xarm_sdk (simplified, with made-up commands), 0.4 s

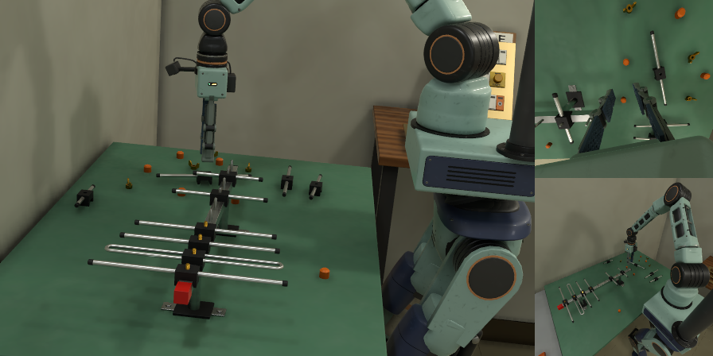R 513 -126 117, 0 0 -100, 22 -98 0, 42. Base. Camera 275 1578 658, 6 -94 -33, -99 -9 8
arm.set_servo_cartesian([513.4, -125.9, 116.6, -180.0, 0.0, 12.8])
arm.set_gripper_position(259)
base.move(0.0, 0.0, 0.0)

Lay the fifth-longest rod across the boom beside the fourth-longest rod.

arm.set_servo_cartesian([527.8, -216.4, 85.8, -180.2, -0.2, 15.8])
